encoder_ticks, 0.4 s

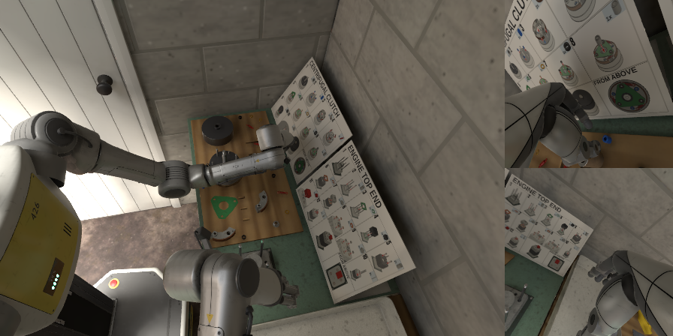R joints 78 53 -53 118 -118 96 -105, 553 -97 345, 0 0 -100, 100 0 0, 104, tips 9 -10 133, 25 112 135, 7 113 135, -11 113 131. L joints 32 13 10 73 -21 -82 34, 693 479 66, -12 12 -98, -73 -69 1, 11, tips 15 -32 134, 16 -71 135, 7 -47 80, -11 -44 71. Torso joints 767. Base. Camera 511 -262 1041, 6 57 -82, 100 -7 2
2940,2650,1440,3391,701,3140,857,104,9,-10,133,25,112,135,7,113,135,-11,113,131,2417,2197,2163,2879,1812,1116,2433,11,15,-32,134,16,-71,135,7,-47,80,-11,-44,71,767,0,0,2048

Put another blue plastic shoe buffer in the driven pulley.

2940,2650,1440,3390,700,3140,856,104,9,-10,133,25,112,135,7,113,135,-11,113,131,2409,2194,2160,2858,1808,1143,2447,12,15,-31,134,16,-72,135,7,-47,80,-11,-44,71,767,0,0,2048
